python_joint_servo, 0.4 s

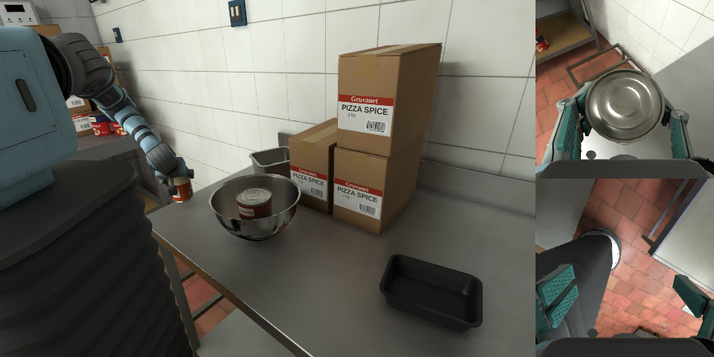R joints -2 145 138 -48 51 -147, 252 -289 374, 0 0 -100, 0 -100 0, 120. L joints -58 51 129 1 -109 149, 1 506 111, -33 72 -61, 91 41 0, 72. Torso joints 483. Camera 545 -289 521, -25 86 -44, 97 23 -9
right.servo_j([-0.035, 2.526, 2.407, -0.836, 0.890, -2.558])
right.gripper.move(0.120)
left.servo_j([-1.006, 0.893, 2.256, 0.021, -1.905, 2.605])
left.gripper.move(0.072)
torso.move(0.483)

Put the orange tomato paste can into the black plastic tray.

right.servo_j([-0.033, 2.518, 2.407, -0.842, 0.896, -2.555])
left.servo_j([-0.914, 1.161, 2.300, 0.130, -1.926, 2.533])
left.gripper.move(0.062)
